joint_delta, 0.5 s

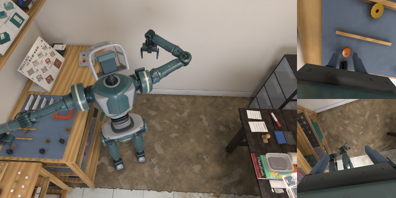R joints 147 80 -125 121 -71 103 -117, 331 -357 287, 1 1 -100, -39 -92 -1, 110. L joints 73 106 -118 50 -55 61 -90, 67 787 33, -1 1 -100, -40 -92 0, 40. Torso joints 388. Base. Camera -818 62 1402, 55 -20 -81, -34 -94 0

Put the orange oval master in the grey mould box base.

L514486462485525489483500 B500500500
